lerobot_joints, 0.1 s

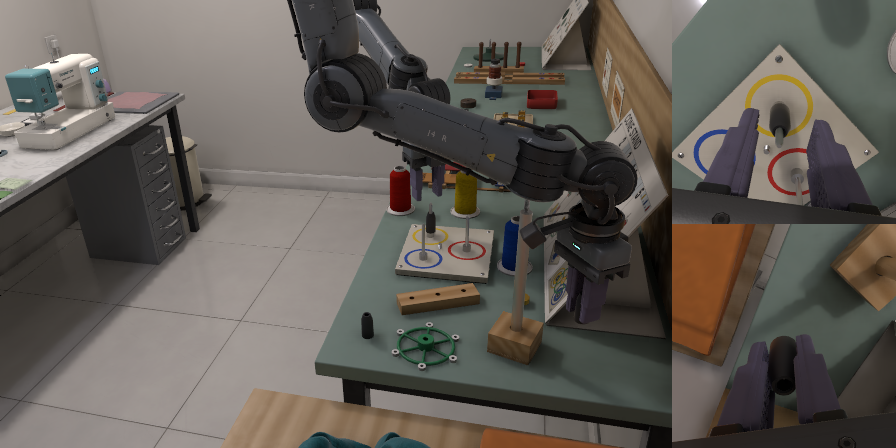R joints 6 4 9 74 -18 -80 -26, 451 -315 147, 1 0 -100, -56 83 0, 20. L joints -20 22 -47 101 5 -74 -8, 162 103 118, -2 4 -100, 81 59 1, 38. Torso joints 776. Base. Camera 347 -1099 688, -28 84 -47, 96 28 -7
{"right_j1.pos": 5.7, "right_j2.pos": 4.1, "right_j3.pos": 9.1, "right_j4.pos": 74.4, "right_j5.pos": -17.6, "right_j6.pos": -79.9, "right_j7.pos": -26.4, "right_grip.pos": 21, "left_j1.pos": -19.9, "left_j2.pos": 21.7, "left_j3.pos": -46.9, "left_j4.pos": 101.2, "left_j5.pos": 4.7, "left_j6.pos": -74.3, "left_j7.pos": -8.0, "left_grip.pos": 41, "t1.pos": 775.6, "forward.pos": 0.0, "left.pos": 0.0, "turn_left.pos": 0.0}

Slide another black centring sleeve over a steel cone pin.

{"right_j1.pos": 3.1, "right_j2.pos": 1.1, "right_j3.pos": 9.3, "right_j4.pos": 85.1, "right_j5.pos": -18.7, "right_j6.pos": -88.2, "right_j7.pos": -25.0, "right_grip.pos": 14, "left_j1.pos": -17.4, "left_j2.pos": 28.7, "left_j3.pos": -51.1, "left_j4.pos": 106.9, "left_j5.pos": -5.2, "left_j6.pos": -76.9, "left_j7.pos": -18.4, "left_grip.pos": 71, "t1.pos": 775.6, "forward.pos": -0.1, "left.pos": -0.1, "turn_left.pos": 0.0}
